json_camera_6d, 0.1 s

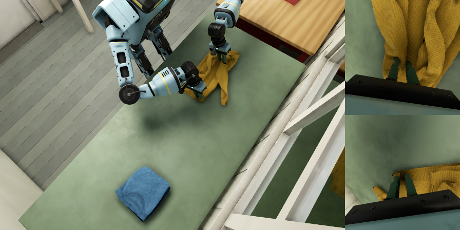R 147 -105 1279, 31 53 79, -73 -40 55, 17. L 291 -325 1354, 31 53 79, -73 -40 55, 19. Base. Camera 1180, -3 -37 -93
{"right": {"position": [0.147, -0.105, 1.279], "rotation": [-0.610, 0.748, -0.262, -0.731, -0.404, 0.551], "gripper": 0.017}, "left": {"position": [0.291, -0.325, 1.354], "rotation": [-0.610, 0.746, -0.268, -0.732, -0.399, 0.553], "gripper": 0.019}, "base": [0.000, 0.000, 0.000]}

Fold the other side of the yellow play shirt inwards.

{"right": {"position": [0.142, -0.108, 1.281], "rotation": [-0.611, 0.746, -0.265, -0.751, -0.440, 0.492], "gripper": 0.017}, "left": {"position": [0.288, -0.328, 1.355], "rotation": [-0.610, 0.744, -0.271, -0.752, -0.436, 0.495], "gripper": 0.020}, "base": [0.000, 0.000, 0.000]}
